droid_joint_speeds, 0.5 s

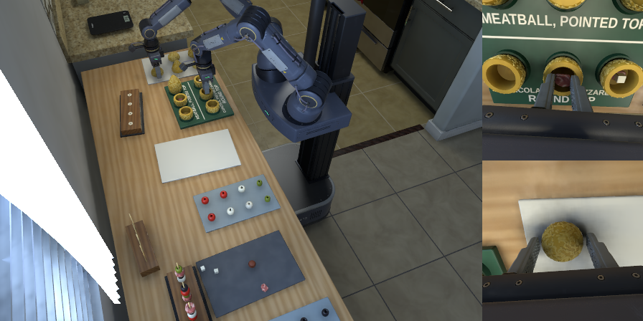R joints 23 46 9 73 -31 59 -2, 551 -383 27, 0 0 -100, 0 -100 0, 66. L joints -45 56 2 87 -19 54 56, 387 -135 64, 0 0 -100, -6 -100 0, 22. Torso joints 536. Base. Camera 718 1142 1191, -23 -59 -78, -93 36 0

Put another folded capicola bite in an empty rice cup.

[0.00, 0.00, 0.00, 0.00, 0.00, -0.01, 0.01, 0.51, -0.01, 0.00, -0.01, 0.01, -0.01, -0.02, 0.01, 0.70, 0.000, 0.000, 0.000, 0.000]
